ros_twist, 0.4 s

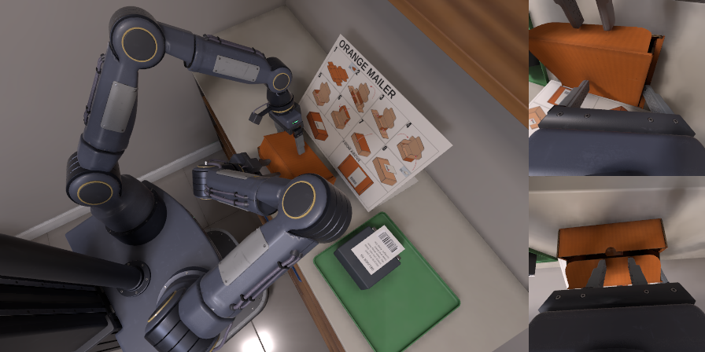R 434 11 96, 77 -7 -64, 10 99 1, 40. L 540 47 96, -3 -33 -94, 9 94 -33, 100. Base. Camera 232 -288 865, 21 35 -91, 78 -62 -6

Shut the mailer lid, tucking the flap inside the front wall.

right_twist: {linear: {x: 0.027, y: -0.003, z: -0.008}, angular: {x: 0.00, y: 0.00, z: 0.00}}
right_gripper: {position: 0.040}
left_twist: {linear: {x: 0.000, y: 0.000, z: 0.000}, angular: {x: 0.00, y: 0.00, z: 0.00}}
left_gripper: {position: 0.100}
cmd_vel: {linear: {x: 0.000, y: 0.000}, angular: {z: 0.000}}
